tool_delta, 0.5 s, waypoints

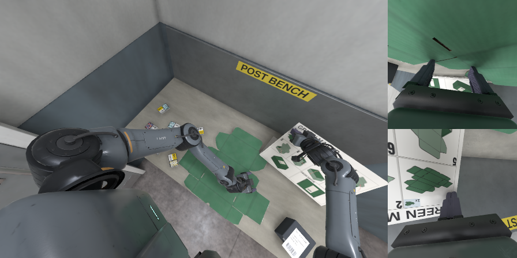R 537 635 263, 18 64 75, -97 0 24, 0. L 352 849 24, 70 70 10, -14 0 99, 80. Base. Camera 870, 0 92 40, 100 0 0

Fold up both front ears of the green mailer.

R471488509500501501505 L529498505502506502499 B500500500
